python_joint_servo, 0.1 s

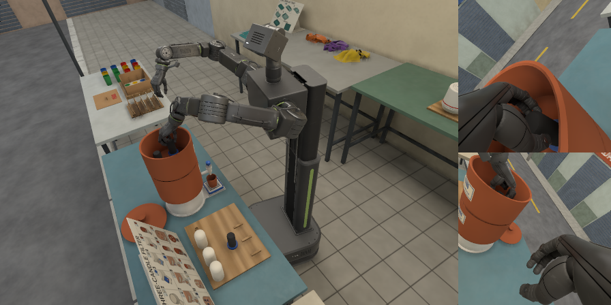R joints 123 72 -110 90 117 -69 -29, 519 -361 1185, 0 0 -100, 71 71 0, 22, tips 13 22 105, 20 57 105, 5 56 105, -8 34 56, -18 33 50. L joints 118 3 -118 92 78 -62 95, 541 -70 1089, 0 0 -100, -100 -1 0, 29, tips 13 -18 104, 20 -59 105, 5 -60 105, -8 -36 47, -19 -36 43. Torso joints 781. Base. Camera 456 964 1858, -13 -74 -66, -96 27 -11
right.servo_j([2.148, 1.250, -1.917, 1.569, 2.048, -1.205, -0.507])
right.gripper.move(0.022)
right.move_thumb(0.013, 0.022, 0.105)
right.move_index(0.020, 0.057, 0.105)
right.move_middle(0.005, 0.056, 0.105)
right.move_ring(-0.008, 0.034, 0.056)
right.move_little(-0.018, 0.033, 0.050)
left.servo_j([2.062, 0.055, -2.064, 1.612, 1.369, -1.088, 1.655])
left.gripper.move(0.029)
left.move_thumb(0.013, -0.018, 0.104)
left.move_index(0.020, -0.059, 0.105)
left.move_middle(0.005, -0.060, 0.105)
left.move_ring(-0.008, -0.036, 0.047)
left.move_little(-0.019, -0.036, 0.043)
torso.move(0.781)
base.move(0.000, 0.000, 0.000)

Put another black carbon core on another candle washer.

right.servo_j([2.147, 1.249, -1.917, 1.566, 2.049, -1.205, -0.509])
right.move_thumb(0.013, 0.021, 0.104)
right.move_ring(-0.008, 0.034, 0.055)
right.move_little(-0.018, 0.033, 0.049)
left.servo_j([1.975, 0.236, -1.995, 1.651, 1.400, -0.785, 0.973])
left.gripper.move(0.014)
left.move_thumb(0.013, -0.039, 0.098)
left.move_index(0.019, -0.051, 0.103)
left.move_middle(0.005, -0.050, 0.102)
left.move_ring(-0.009, -0.036, 0.047)
left.move_little(-0.018, -0.036, 0.043)
